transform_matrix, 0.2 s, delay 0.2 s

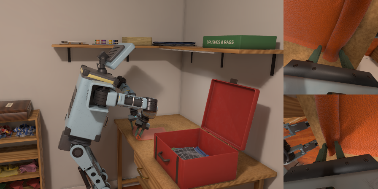R 357 30 31, -40 0 -92, 92 -1 -40, 25. L 389 209 34, 14 0 -99, -99 1 -14, 56. Base. Camera -142 -1782 767, 27 94 -21, 96 -28 2
right matrix: 0.009 0.918 -0.397 0.357 1.000 -0.012 -0.005 0.030 -0.009 -0.397 -0.918 0.031; gripper: 0.025
left matrix: -0.008 -0.990 0.141 0.389 -1.000 0.007 -0.004 0.209 0.003 -0.141 -0.990 0.034; gripper: 0.056
base: 0.000 0.000 0.000

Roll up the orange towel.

right matrix: 0.008 0.918 -0.397 0.356 1.000 -0.011 -0.003 0.030 -0.007 -0.396 -0.918 0.031
left matrix: -0.008 -0.938 0.348 0.380 -1.000 0.006 -0.006 0.210 0.003 -0.348 -0.938 0.038; gripper: 0.066
